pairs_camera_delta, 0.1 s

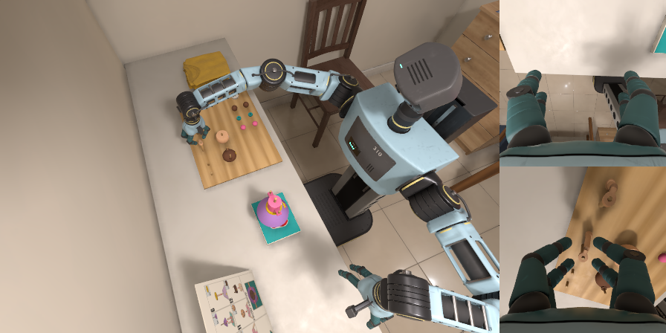R -223 -126 1019, -8 37 93, 73 -62 31, 29, tips 19 -22 131, 19 22 131, -19 22 131, -19 -21 131. L 297 341 644, 2 46 89, -39 -82 43, 112, tips 19 66 131, 19 -66 131, -19 -66 131, -19 66 131. Base. Camera 945, -2 -46 -89

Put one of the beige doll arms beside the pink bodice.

R: position x=+1 y=+5 z=+10 rotation rx=+0.1 ry=+0.3 rz=+0.4 grip=-1 thumb thumb_x=+0 thumb_y=+0 thumb_z=+0 index index_x=+0 index_y=+0 index_z=+0 middle middle_x=+0 middle_y=+0 middle_z=+0 ring ring_x=+0 ring_y=+0 ring_z=+0 | L: position x=+0 y=+0 z=+0 rotation rx=+0.0 ry=+0.1 rz=+0.0 | base forward=+0 left=+0 turn_left=+0.0
